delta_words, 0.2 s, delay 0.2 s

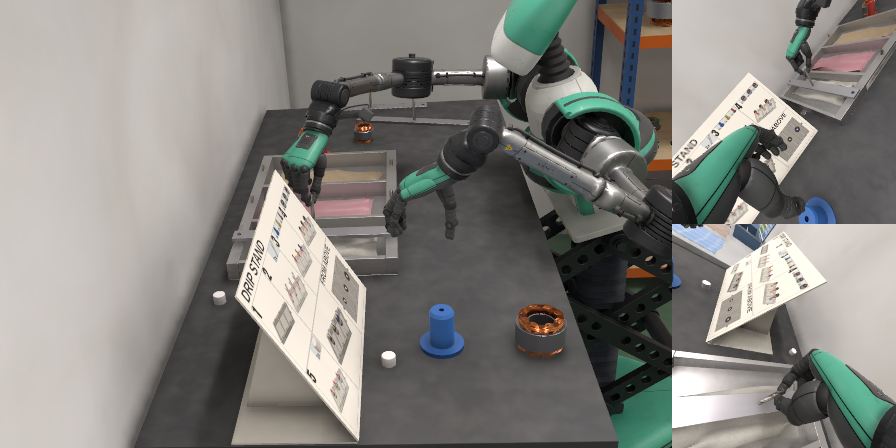R -105 717 1486, -4 100 -6, -57 -7 -82, 0, tips 15 39 123, 16 56 124, 7 45 63, -10 43 56, -22 42 51. L 103 647 1202, 0 100 0, 91 1 -42, 71, tips 15 -4 125, 21 -90 126, 4 -90 126, -13 -90 122, -27 -92 108. Base. Camera 845, -3 46 89, 100 7 0

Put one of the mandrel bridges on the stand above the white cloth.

R left 1 down 1 near 2 tipaway 2 tipright 1t501516493i503485493m500500500r500500500l501499501 L right 0 close 1t500500500i500500500m500500500r500500500l500500500
